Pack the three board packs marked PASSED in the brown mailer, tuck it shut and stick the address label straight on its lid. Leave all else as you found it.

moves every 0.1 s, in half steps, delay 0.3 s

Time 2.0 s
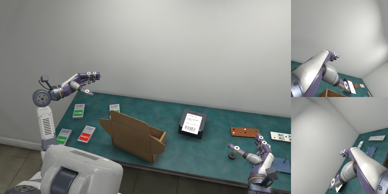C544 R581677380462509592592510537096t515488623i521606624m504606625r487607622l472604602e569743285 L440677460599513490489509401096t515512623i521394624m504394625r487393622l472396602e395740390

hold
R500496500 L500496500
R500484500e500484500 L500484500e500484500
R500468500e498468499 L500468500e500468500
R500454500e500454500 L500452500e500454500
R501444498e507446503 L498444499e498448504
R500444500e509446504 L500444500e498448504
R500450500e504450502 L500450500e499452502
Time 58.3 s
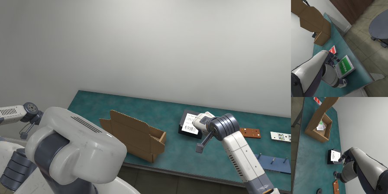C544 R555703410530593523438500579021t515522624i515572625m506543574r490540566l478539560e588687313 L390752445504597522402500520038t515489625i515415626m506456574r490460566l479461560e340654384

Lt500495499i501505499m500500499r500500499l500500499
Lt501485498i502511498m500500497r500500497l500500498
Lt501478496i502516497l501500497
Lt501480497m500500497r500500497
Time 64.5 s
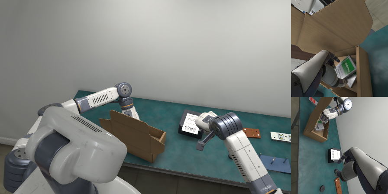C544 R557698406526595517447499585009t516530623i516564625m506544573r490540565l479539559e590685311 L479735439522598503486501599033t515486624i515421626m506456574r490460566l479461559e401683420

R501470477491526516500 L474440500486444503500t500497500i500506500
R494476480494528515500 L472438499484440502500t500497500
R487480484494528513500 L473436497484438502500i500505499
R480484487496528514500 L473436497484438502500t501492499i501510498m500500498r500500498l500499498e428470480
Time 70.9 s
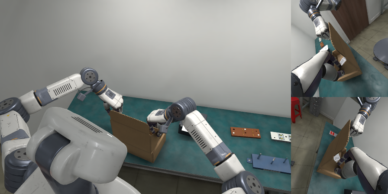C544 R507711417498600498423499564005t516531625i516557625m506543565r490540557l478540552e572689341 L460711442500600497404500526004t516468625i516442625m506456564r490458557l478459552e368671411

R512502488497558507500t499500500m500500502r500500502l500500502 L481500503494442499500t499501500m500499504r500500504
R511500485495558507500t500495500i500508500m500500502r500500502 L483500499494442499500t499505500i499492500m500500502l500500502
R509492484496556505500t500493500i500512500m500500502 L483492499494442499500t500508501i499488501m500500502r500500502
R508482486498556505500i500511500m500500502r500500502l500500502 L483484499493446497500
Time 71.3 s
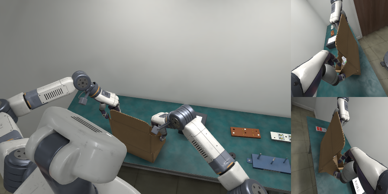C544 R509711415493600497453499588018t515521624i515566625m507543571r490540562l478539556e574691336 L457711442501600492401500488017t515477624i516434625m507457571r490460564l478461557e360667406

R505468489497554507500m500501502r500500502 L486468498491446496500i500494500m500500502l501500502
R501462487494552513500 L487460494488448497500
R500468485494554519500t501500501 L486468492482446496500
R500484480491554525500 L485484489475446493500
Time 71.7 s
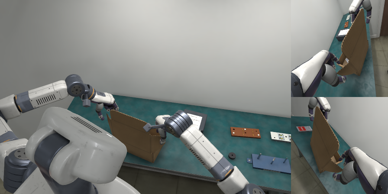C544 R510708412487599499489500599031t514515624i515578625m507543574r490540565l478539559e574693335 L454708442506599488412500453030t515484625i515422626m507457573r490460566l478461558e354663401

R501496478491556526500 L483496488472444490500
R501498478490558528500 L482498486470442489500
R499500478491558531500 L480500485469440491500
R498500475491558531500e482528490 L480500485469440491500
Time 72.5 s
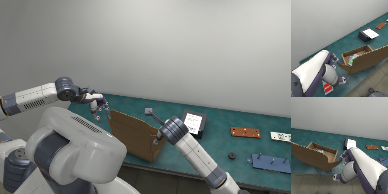C544 R509703404455589510557520580031t515515625i515579625m507544574r490540566l478539559e568702333 L448703436534589469468480407031t515485625i515421625m507457574r490460566l479461560e347658394

R499500487495528515500e516482498 L491500492485472495500
hold
R500500500
hold
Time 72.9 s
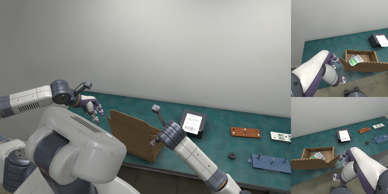C544 R508702401446582521574534558031t515515625i515579625m507544574r490540566l478539559e571699333 L445703434548582468494466406031t515485625i515421625m507457574r490460566l479461560e344656391

hold
R497524503 L506522501
R492544509 L513542499
R484550521 L525548502
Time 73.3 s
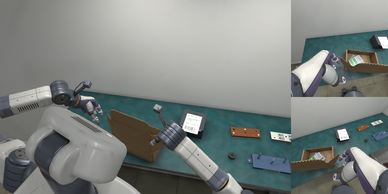C544 R508702401446581521574535557031t515515625i515579625m507544574r490540566l478539559e571699333 L445703434549581468495466406031t515485625i515421625m507457574r490460566l479461560e344655391

R480534535 L537536505
R478518545 L549520508
R478506549 L552508510
R479502548 L552502512
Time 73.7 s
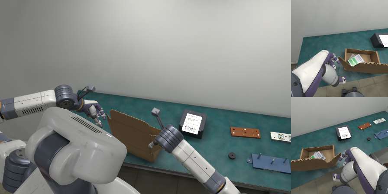C544 R506710404446581521574535557031t515515625i515579625m507544574r490540566l478539559e568702332 L450710434548581468495466406031t515485625i515421625m507457574r490460566l479461560e347660394

R484504546 L546504514e539522535
R498512545 L538512523e535516530
R511520544 L531520535i501502500
R517532540 L524530539
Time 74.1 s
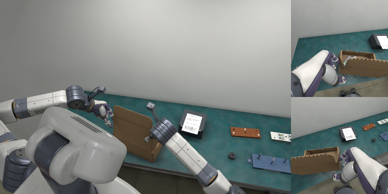C544 R502711413446581521574535557032t515515625i514580625m507544574r490540566l478539559e564702338 L459711436548581468495466406032t515485625i514420625m507457574r490460566l479461560e355666402

R519536537i501498501 L522536536
R517544531e501504494 L518546530i501501501
R513548525e501506492 L513550525
R510552517501500498500 L506552520i501501500
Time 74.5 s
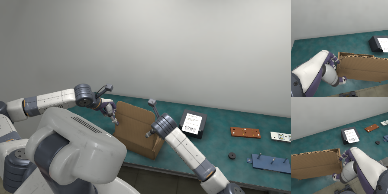C544 R505716421446581521574535557032t515515625i515579625m507544574r490540566l478539559e563702339 L464716443548581468495466406031t515485625i515421625m507457574r490460566l479461560e361669406

R510550513503500497500i501500500 L504550517504500500500
R512540512509498489500 L502542516515502500500t500496500
R513530510518498479500t500497500i501503500 L501532518527504499500t500498499i501498500
R514522513522498475500t499498499 L501526518534504497500i501497500
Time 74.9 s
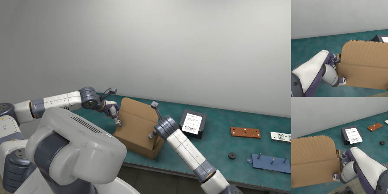C544 R507725425447582522575533558032t515514625i515579626m507544574r490540566l478539559e563704337 L466725447548581468495466406035t515488625i515421626m507457574r490460566l479461560e364673407

R512520512520498474500t498498499i500503499 L501524518534502497500t497497499
R511516509512498481500i499501499 L498518514522500499500t495496500
R509508504t498501500 L496510509511500500500
L495506507t493494500i499500500
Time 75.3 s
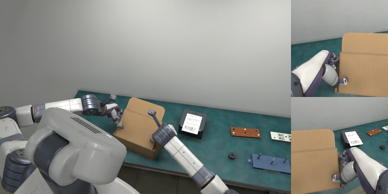C544 R510730428458585531577515562037t516510624i516581626m507544574r490540566l478539559e563705335 L467730451549585482492484402038t520491624i516418625m507457574r490460566l479461560e363676406

Rt497504500 Lt494495500i499501500
Rt497505500 Lt496492500i499506500m500500499r500500499l500500499
Lt497488499i500510499m500500497r500500497l500500497
Rt498505500 Lt498486499i501510499
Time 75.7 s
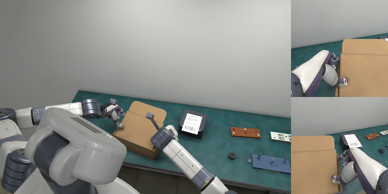C544 R511731428461586533577511563039t516509624i515582625m507544574r490540566l478539559e563706334 L467731451549586486492488401039t518492624i515418625m507457574r490460566l479461560e363676405

Rt498505500 Lt496497500i500495500m500500501r500500501l500500501
Rt499504500 Li500491501l500500502
Rt499504500 Lt495498500i500490501
R500496500 L497496501t494498500i500497500
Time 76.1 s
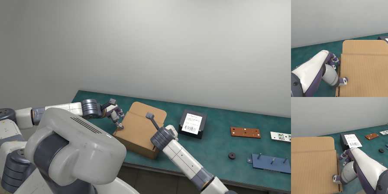C544 R511731428461586533577511563037t514511624i515582625m507544574r490540566l478539559e563706334 L466731451549586486492488401032t518489624i515426625m507457572r491460564l479461557e363676405

R500484496 L493484497t494497500
R500468489 L485466494i500501500
R502456481t501499500e514484502 L479452493t497497500
R506450472503500499500t501498500e521480496 L471440496t499507500i500493500
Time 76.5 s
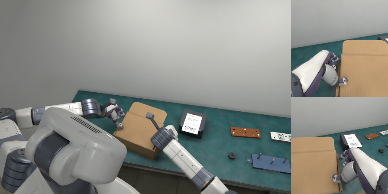C544 R511730428461586533577511562034t514514624i515582625m507544574r490540566l478539559e564705334 L466730451549586486492488401037t514489624i515417625m507457574r490460566l479461559e362676405

R513444464504498495500t501497500 L462430501t502508500
R508452458510496487500t501496500i500502500 L471414516504512502500t503508500
R486464457519492476500 L498394534511530505500
R461484465527490464500t500496500i500503500 L522402540515544505500
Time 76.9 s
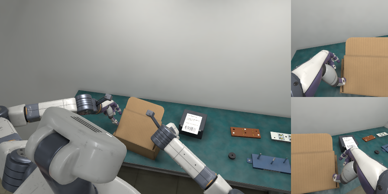C544 R513721423462586534577509563035t514513624i515582625m507544574r490540566l478539559e567702334 L461720451549586487492489401043t512492625i515413626m507457574r490460566l479461559e357670402

R440500478534488458500t500498500 L526436531515544505500
R419516491538488453500e457516534 L521470522515542506500
R401532503539488451500e437520545 L517484516515542506500
R391540514539488450500e420522553 L519486517517548505500
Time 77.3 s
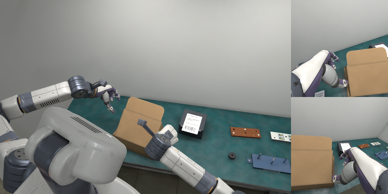C544 R508716416478586546572482567040t515509624i515584625m507544574r490540566l478539559e567703333 L462702457543589483470497405047t515496625i515411625m507457574r490460566l479461559e358665405

R388546521539488450500e409522550 L521488516519552506500
R388548521540486452500e405520548 L523490517521556507500
R386548520540486452500e398516543 L525488517523560508500e538502528
R402542520536488457500e407518529 L525488517523562508500e544502530
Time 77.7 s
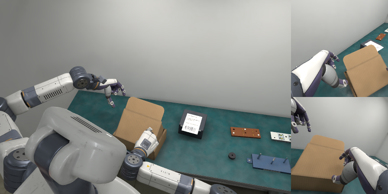C544 R489723419501575566555444562041t515509624i515585625m507544574r490540566l478539559e553707343 L465699460534592481442504419047t515496625i515411625m507457574r490460566l479461559e363666408

R422534525529490464500e421520511 L525488517525564509500
R454524526514492478500e450520495 L526490516525564509500
R486512527501496492500e481514489 L528490516525564509500
R505504519496498500500e500508491 L527490514523562508500
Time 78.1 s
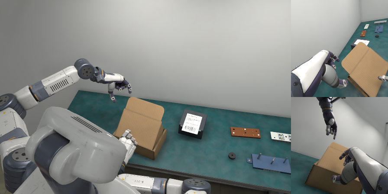C544 R470730424514554583529418549041t515509624i515585625m507544574r490540566l478539559e534710349 L470697463521596484414511450047t515496625i515411625m507457574r490460566l479461559e371667414

R508500512 L522492514521556507500
L515494511515540506500
R502498501499500502500 L507496505507520503500
hold
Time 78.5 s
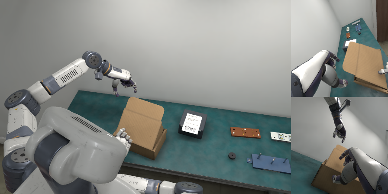C544 R468732428515554583525417549041t515509624i515585625m507544574r490540566l478539559e532712347 L474696466511599493401511490047t515496625i515411625m507457574r490460566l479461559e383667420

hold
L500500500500500500500
hold
hold
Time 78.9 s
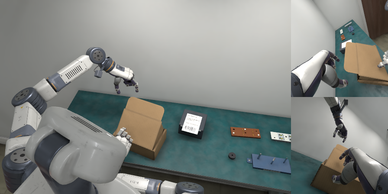C544 R468732428514554583526417550041t515509624i515585625m507544574r490540566l478539559e532712347 L475695467509599495400509499047t515496625i515411625m507457574r490460566l479461559e386666421

R501502507489500504500e502508490 L501518507503502499500
R504502515478498510500e504516482 L503536514505504498500
R508504521469498515500e505518478 L504554521508504497500
R512504523466498518500e507510488 L505560524511504496500
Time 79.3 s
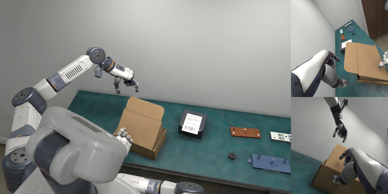C544 R469732428514556582527418551041t515509624i515585625m507544574r490540566l478539559e532713347 L475696467510599495400510500047t515496625i515411625m507457574r490460566l479461559e386667421

R512504523465498520500e507498499 L504566521511504496500
R510506522463498519500 L503568519508504497500
R508510521463498519500i500501501 L503576514505502498500
R507512518464498517500e508480521 L502586510503502497500
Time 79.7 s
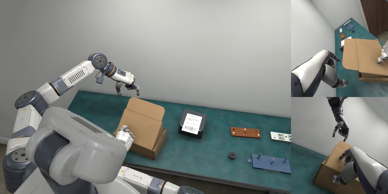C544 R470733432506573568534434567041t515509624i515585625m507544574r490540566l478539559e533715344 L476707472512599501401512503047t515496625i515411625m507457574r490460566l479461559e388672420

R507510514467498516500e515468531 L502590505
R506508511473500512500e518462534 L501588503
R505508509481500509500e510474522 L500578500499500502500
R504508506487500505500 L497572497
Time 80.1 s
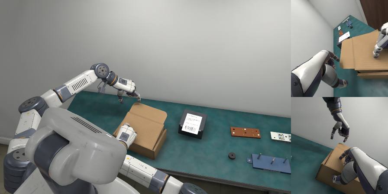C544 R471735434496586550540456580041t515508624i515586626m507544574r490540566l478539559e535711348 L476722474514599503401513505047t515496625i515411625m507457574r490460566l479461559e389679419

L497566497497500501500
L498564495497500501500i500501500
L498562495497500503500
Ri500498499 L499558497499500502500
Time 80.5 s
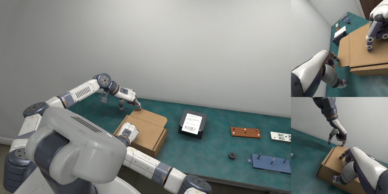C544 R471736435492591541542465584041t515508624i515586626m507544574r490540566l478539559e536708350 L476736473513599502401513505048t515496625i515410625m507457574r490460566l479461559e391684417

R500502500503500499500i500497499 L505544509507500499500i501503501
R500500500 L508524521515500496500i501504501
R498500499503500497500i500498500 L510510526518500493500i501505501
R498498499i500500501 L511502524518500493500i501504500
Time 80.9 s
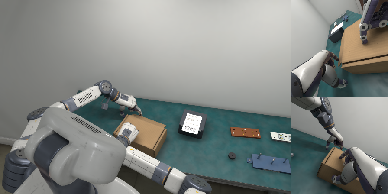C544 R471736435492590542541465584042t515508624i515586625m507544574r490540566l478539559e536708350 L477746473514599503401514505049t515496625i514408625m507457574r490460566l479461559e394689416

R500498500503500499500 L508498517i501503500
hold
Li500499500
Li500498500
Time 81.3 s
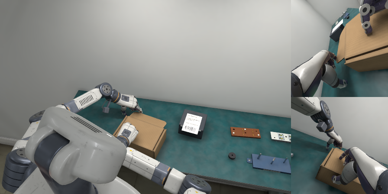C544 R471736435493590543541463583042t515508624i515585626m507544574r490540566l478539559e536708350 L479747478518597513402518506046t515496625i515413625m507457574r490460566l479461559e395691415

hold
R500500500503500499500 L498500495497500501500
R499498497508500497500 L495500487492500503500i500499500
R498496495517500492500t501502500 L491500481486500507500e493486506
R497496492523502488500 L487498475483500510500
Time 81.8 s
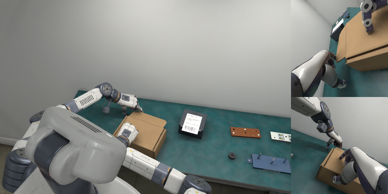C544 R471736435493589544541462583042t515508624i515585626m507544574r490540566l478539559e536708350 L479747478518597513402518506047t515496625i515411626m507457574r490460566l479461559e395690415

R497496492525502487500 L486492472483502510500
R496496494527500488500t500505501 L487488470483502508500
R498496495527500488500t500507501e499500497 L489484471486502507500
R500498496525500487500t501510501 L488482473489502504500i503503501
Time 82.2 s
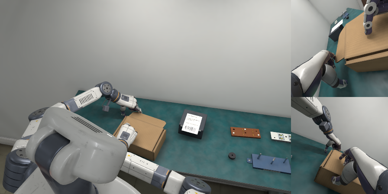C544 R471734434499584555538450577046t515504624i515585626m507544574r490540566l478539559e536710349 L477746474513599503401513504048t515496625i513409625m507457574r490460566l479461559e394688416

R499498497523502488500t501511500 L488478473
R499500497523502488500t501512500 L489476476497502501500
R497498497524500489500t500511500e489520484 L489474476i503503500
R498496495524500489500e487530475 L491474476i503503500
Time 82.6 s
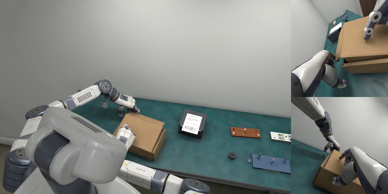C544 R470733432504574567534435568045t515505624i515585626m507544574r490540566l478539559e536710348 L474742469510599496401510503048t515496625i514409625m507457574r490460566l479461559e391685416

R500498496522500490500e484532471 L491474476497502501500
R500496496520502489500t500509500 L490474478
R499498497517500490500e488516482 L490478478494502504500
R498498499514500493500t499505500 L489482480489502504500
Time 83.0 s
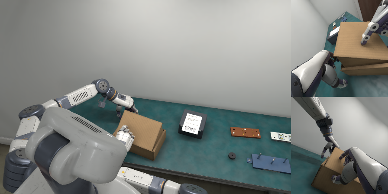C544 R469733431509563577529424558041t516508624i515585626m507544574r490540566l478539559e533715344 L472737465509599495400509503047t515496625i516411625m507457574r490460566l479461559e386683416

R500498500511500496500t500506500i500496500m500500499r500500499l501500499e491514485 L492488483489502506500i500501501
Rt500506500i500494500m500500497r500500497l501500497
R502500501i500494500 Li500501500
Rt500507500i500495500m500500497r500500497
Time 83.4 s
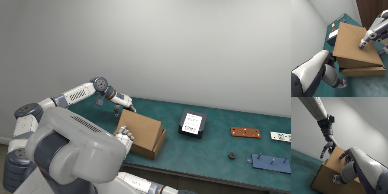C544 R469732431512555583525418551040t515510625i515585626m507544574r490540565l478539559e532717341 L470734462507599490400507503047t515496625i516411625m507457574r490460566l479461559e384681416

Rt500506500i500498500m500500497r500500497l500500498
R503500503497500501500t500503500i500500499m500500497l500501498 L499500497498500499500
R504500506489500504500i500501500r499501499l500501499 L497498492495500502500
R506502511480502511500t500502500i500502500m500499500r499501501l500500501 L495498487489502504500
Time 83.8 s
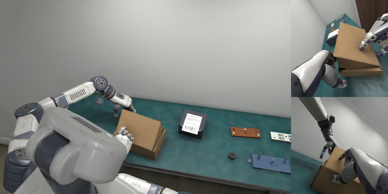C544 R469732431512554583525417550037t515510625i515581626m507544570r491540562l479539556e531718341 L470733461506599489400506503047t515496625i515411625m507457574r490460566l479461559e384681416

R509504515469502515500m500500502r500500502
R510510517464500517500t500496500i500504500m500500506r500500502l500500502 L499500497497502501500
R511512520460500517500r500500502l500500502e507492509 L504500506505500498500
R510512517465500515500i500504500r500500502e504490511 L506500507506500496500
